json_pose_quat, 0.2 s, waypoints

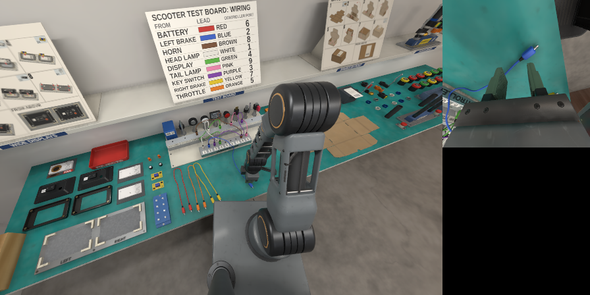R 323 27 854, 0 1 -100, -100 -1 0, 40. Base. Head 0 55. Camera 12 167 1559, 57 0 -82, 0 -100 0
{"arm": {"position": [0.323, 0.027, 0.854], "rotation": [0.005, -0.712, 0.702, 0.004], "gripper": 0.040}, "base": [0.000, 0.000, 0.000], "head": [0.000, 0.961]}

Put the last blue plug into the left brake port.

{"arm": {"position": [0.321, 0.027, 0.855], "rotation": [0.029, -0.770, 0.637, 0.035]}, "head": [-0.002, 0.959]}
